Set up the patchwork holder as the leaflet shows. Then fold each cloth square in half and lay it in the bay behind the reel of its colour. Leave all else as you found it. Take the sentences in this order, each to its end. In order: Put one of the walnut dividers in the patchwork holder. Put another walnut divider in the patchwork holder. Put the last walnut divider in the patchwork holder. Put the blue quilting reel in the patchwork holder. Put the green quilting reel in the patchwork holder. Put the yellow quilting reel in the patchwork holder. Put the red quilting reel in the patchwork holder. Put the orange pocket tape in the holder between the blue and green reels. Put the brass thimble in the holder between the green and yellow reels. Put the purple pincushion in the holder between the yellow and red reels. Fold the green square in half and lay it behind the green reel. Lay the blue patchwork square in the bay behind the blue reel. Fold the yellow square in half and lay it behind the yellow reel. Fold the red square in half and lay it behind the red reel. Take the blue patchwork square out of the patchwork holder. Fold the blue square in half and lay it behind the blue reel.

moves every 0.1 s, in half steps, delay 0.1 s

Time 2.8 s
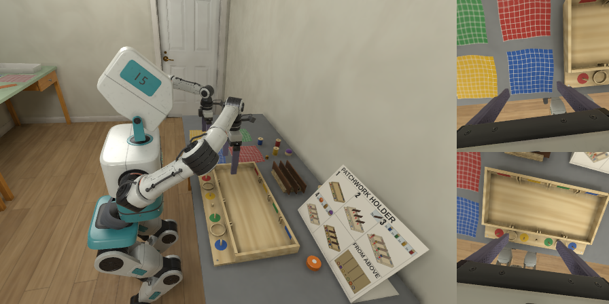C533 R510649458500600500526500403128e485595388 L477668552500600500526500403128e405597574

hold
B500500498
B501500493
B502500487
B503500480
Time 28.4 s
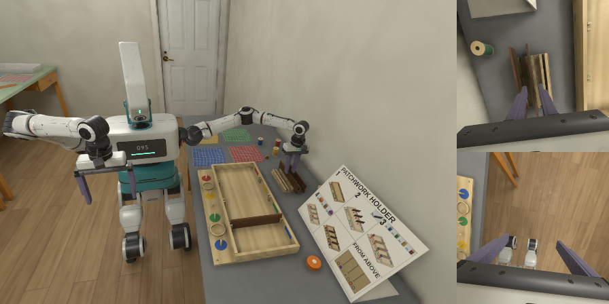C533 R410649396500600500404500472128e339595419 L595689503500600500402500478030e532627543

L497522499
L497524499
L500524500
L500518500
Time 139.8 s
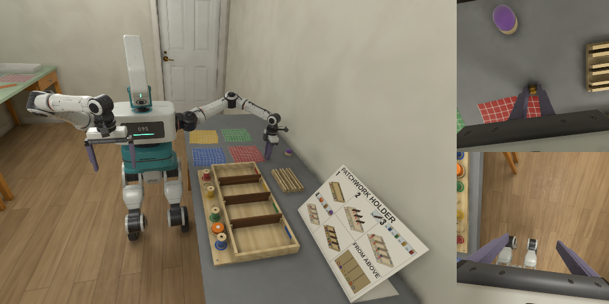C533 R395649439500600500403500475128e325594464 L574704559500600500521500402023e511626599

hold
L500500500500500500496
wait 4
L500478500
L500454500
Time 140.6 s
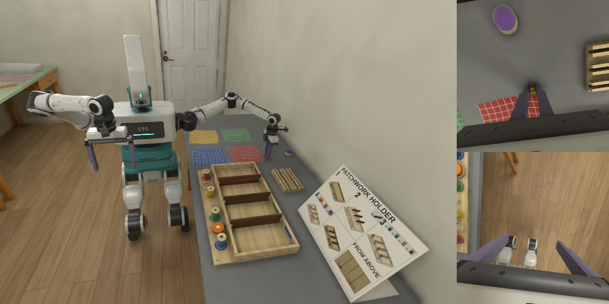C533 R395649439500600500403500475128e325594464 L574703559500600500521500402020e511626599

L500434500
L497426497
L481434487e495490502
L462450473
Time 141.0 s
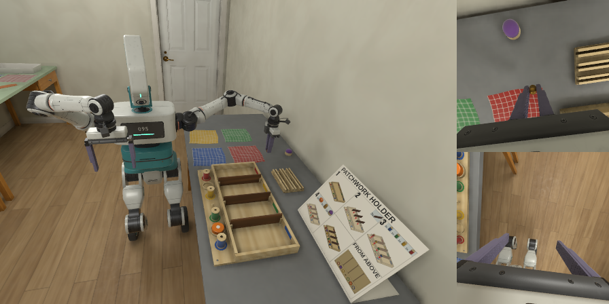C533 R395649439500600500403500475128e325594464 L573687557500600500521500402020e510623599

L444470459
L431486450
L425494446
L423496447
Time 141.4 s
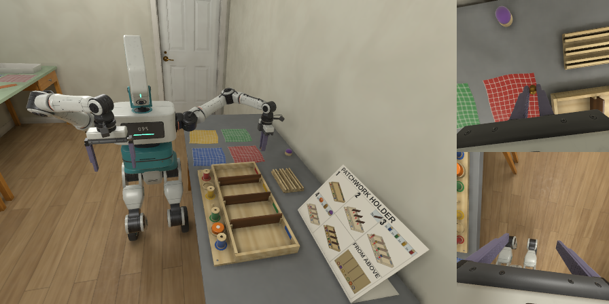C533 R395649439500600500403500475128e325594464 L560683549501600500521500402020e507621601

L423494447
L424494444
L424494444
L424494444
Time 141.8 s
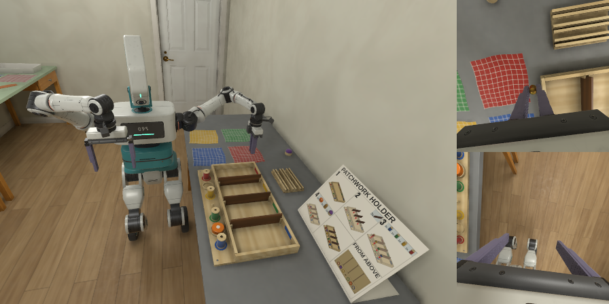C533 R395648439500600500403500475128e325594464 L544682537501600500521500402020e506619602

L425494446
L425496446e523510479
L424494444e529512472
L430494442
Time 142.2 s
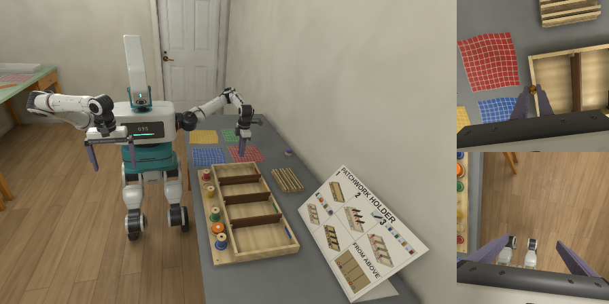C533 R395648439500600500403500475128e325594464 L525680523501600500521500402020e511620597

L440496435
L453498429
L469502435
L482502445
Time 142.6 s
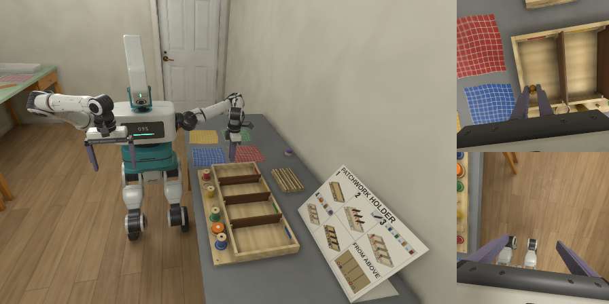C533 R395649439500600500403500475128e325594464 L514680509500600500521500402020e521625583

L486500449500500500500
L489500457500498500500
L495502474e514534463
L496502482
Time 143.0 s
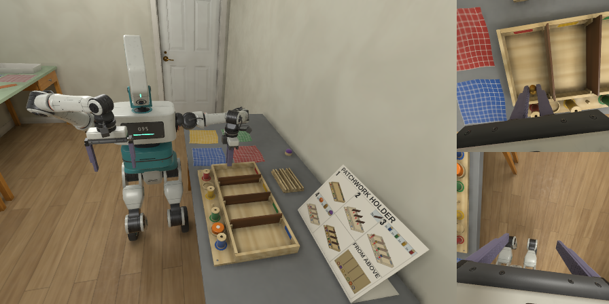C533 R395649439500600500403500475128e325594464 L512680501499600500523501403020e528639569

L491496480
L491498475
L495500478498502501500
L494500483
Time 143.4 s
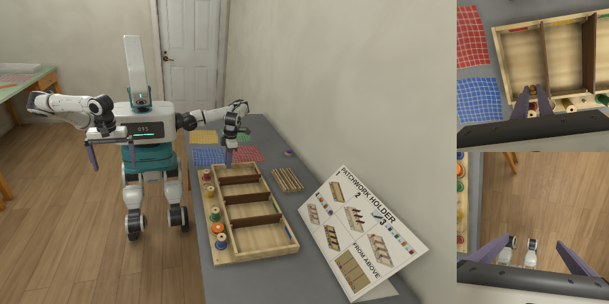C533 R395649439500600500403500475128e325594464 L510680497500600501522501402020e526627569

L494500483
L494500481
L494500483
L495500478
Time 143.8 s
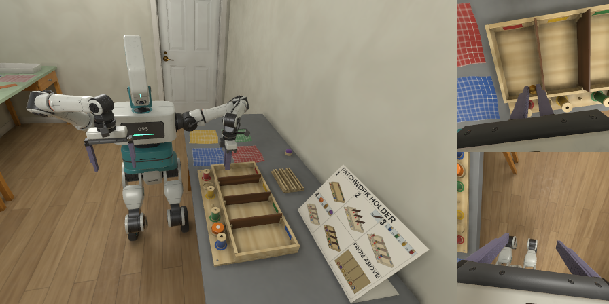C533 R395649439500600500403500475128e325594464 L509680492500600500522500402020e524619565

L487500451
L477502425
L473502409
L474500407
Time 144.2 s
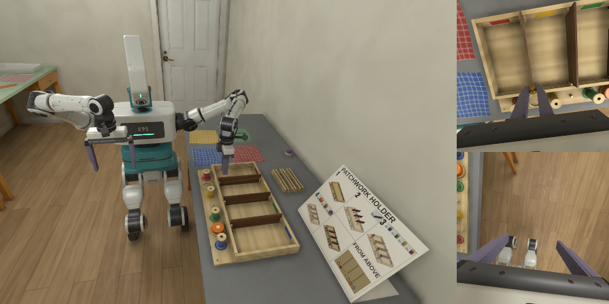C533 R395649439500600500403500475128e325594464 L505680481500600501522501402020e521608556

L473500409
L473502409
L474502408e476498412
L476504412e487520416
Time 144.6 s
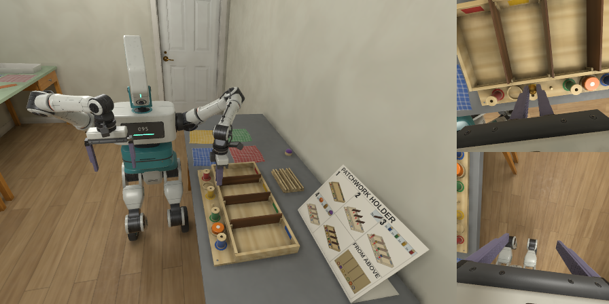C533 R395648439500600500403500475128e325594464 L499680461500600501521501402020e513600535

L481518428e489524431
L484534446
L492550468
L497558488
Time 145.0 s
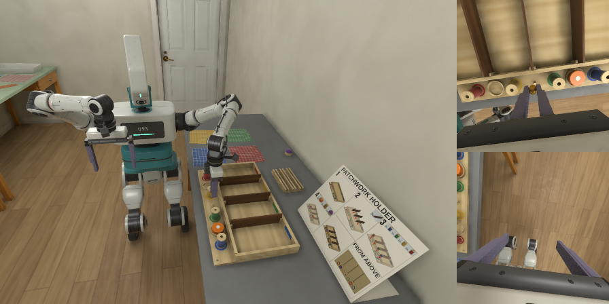C533 R395649439500600500403500475128e325594464 L494688446500600500522500402020e509604517

L499552498
L502536499
L501518502
L501506502
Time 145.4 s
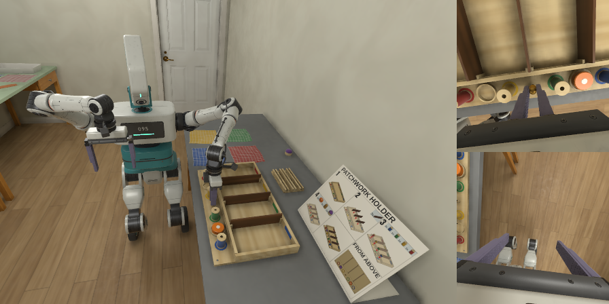C533 R395649439500600500403500475128e325594464 L494696445500600500522500402020e510607516

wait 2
L500500500
L499502498
L499504498
L500504500
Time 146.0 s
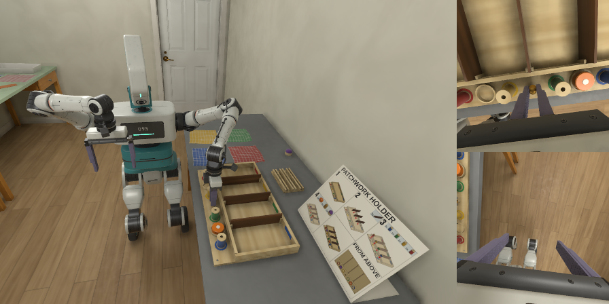C533 R395649439500600500403500475128e325594464 L494697445500600500522500402020e510607516

L500506500
L500508500
L500508500
L500506500
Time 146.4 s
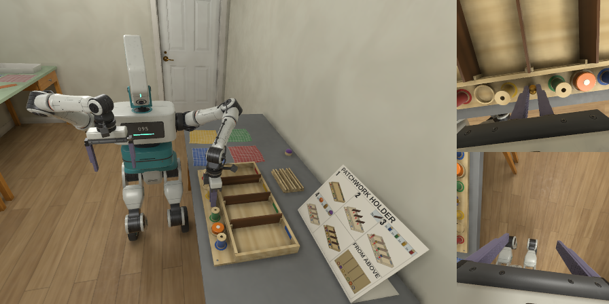C533 R395649439500600500403500475128e325594464 L494698445500600500522500402020e510608515

L500504500
hold
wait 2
L500502500
L500506500
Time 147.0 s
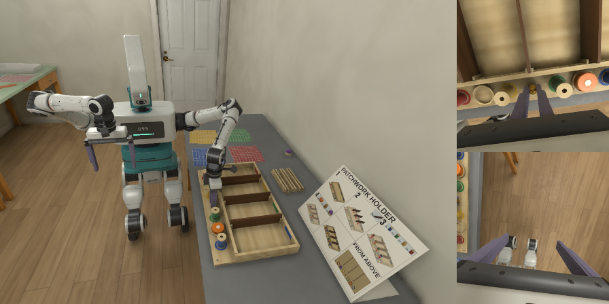C533 R395649439500600500403500475128e325594464 L494699445500600500522500402020e510608515

L500508500
L500508500
L500506500
L500506500
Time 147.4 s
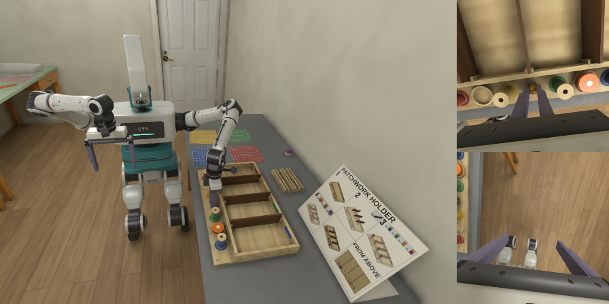C533 R395649439500600500403500475128e325594464 L494700445500600500522500402020e510608515

hold
L500504500
hold
hold
L500502500
L500502500500500500520
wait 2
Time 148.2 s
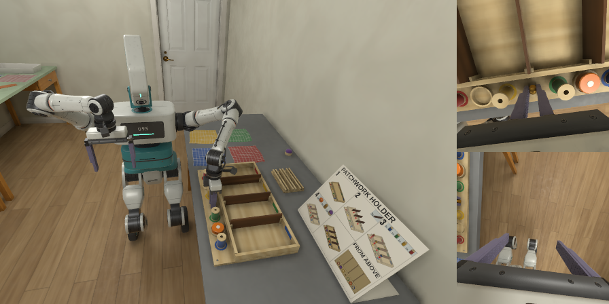C533 R395649439500600500403500475128e325594464 L494701445500600500522500402020e510609515

hold
L500500500
hold
hold
hold
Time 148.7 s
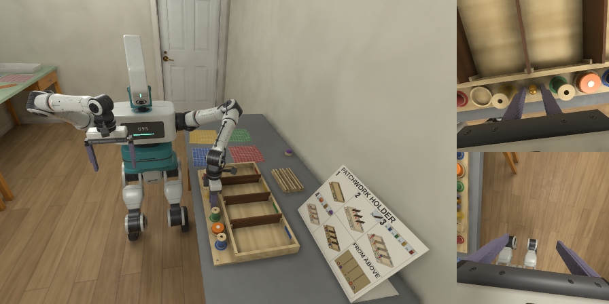C533 R395648439500600500403500475128e325594464 L494701445500600500522500402040e510609515

L500478500
L500454500
L501434502
L502428505
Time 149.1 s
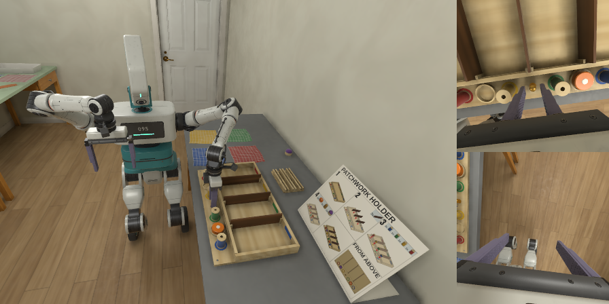C533 R395648439500600500403500475128e325594464 L494694445500600500522500402040e510607516

L510436522502500499500
L516450541501500497503
L526470563501500497500
L535488578503500497505
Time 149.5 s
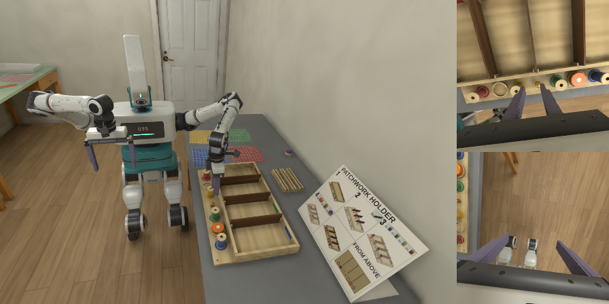C533 R395649439500600500403500475128e325594463 L497681452501600499522499402040e510602523

L538496584503500497500e535516578
L537496587502500495500e534524581
L537494587502500495500e531530583
L537494587502500495504e528538582
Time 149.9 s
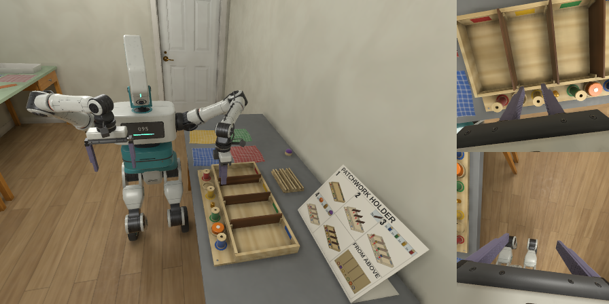C533 R395649439500600500403500475128e325594463 L505680470504600500521499402045e518605541

L538496586504500494500e527552580
L539496588e525568574
L539494588505498496500
L536494580
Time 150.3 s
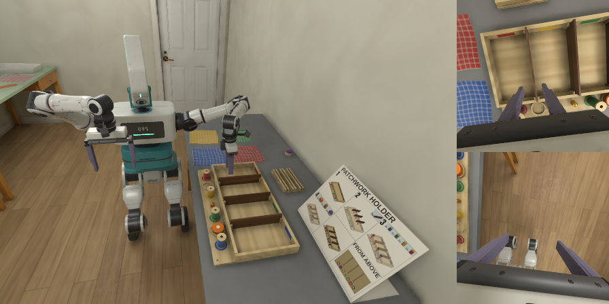C533 R395649439500600500403500475128e325594463 L513679489507600501521499402049e525617559

L522498549503500497500e509558529
L507500516503500497503e496494515
L502500504e487454510
Le483446512
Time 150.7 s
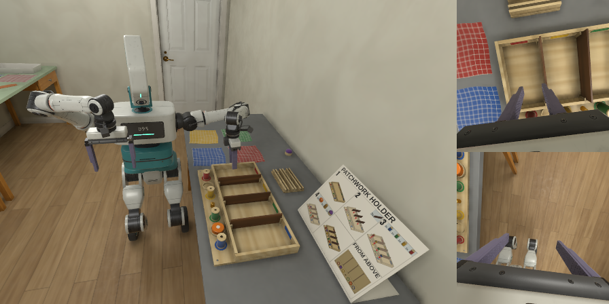C533 R395649439500600500403500475128e325594464 L517678497509600502522500402049e527630568

Le482444513
Le476440511
Le473438508
L503498507e472448515
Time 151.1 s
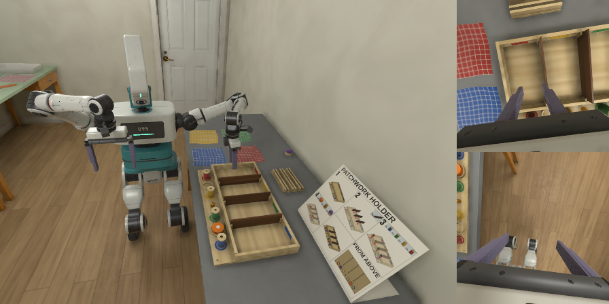C533 R395649439500600500403500475128e325594464 L517678498510599502522500402052e523617570

L518496540499500498500e478484545
L530496572501500497503e478510573
L536494585501500497500e466504581
L540494585502500495504
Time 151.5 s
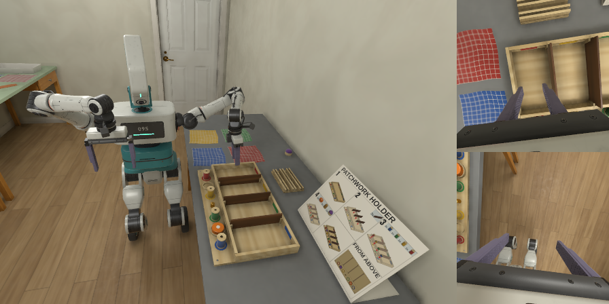C533 R395648439500600500403500475128e325594463 L522678508511599502522500402052e517612580

L549496579502502495500
L558498570502502495500
L567500562502502495500
L574502557504502494503
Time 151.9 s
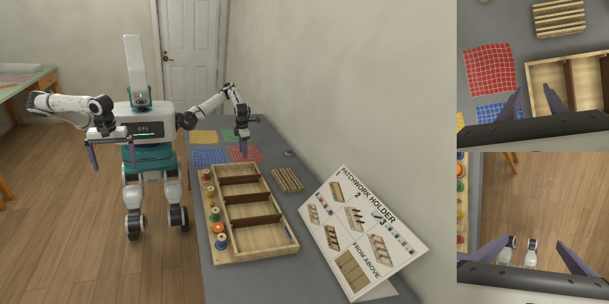C533 R395649439500600500403500475128e325594463 L534677525514599502521499402056e508611595

L577502555
L577500555502502495500
L577500555502504495500
L577502553502502495503
